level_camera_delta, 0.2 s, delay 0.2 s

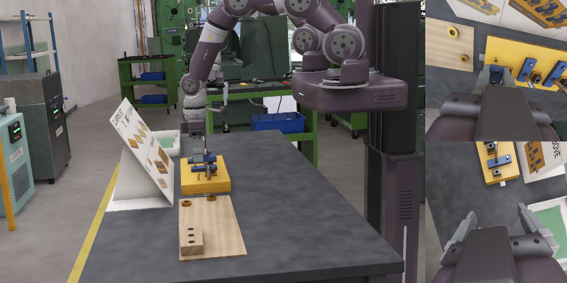R -22 303 1824, -6 87 -48, -100 -6 0, 94. L -68 396 1423, 0 100 0, -8 0 100, 30. Base. Camera 506, -1 24 97, 100 6 0

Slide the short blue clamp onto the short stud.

R500500500 L501506500500500500492 B500500500
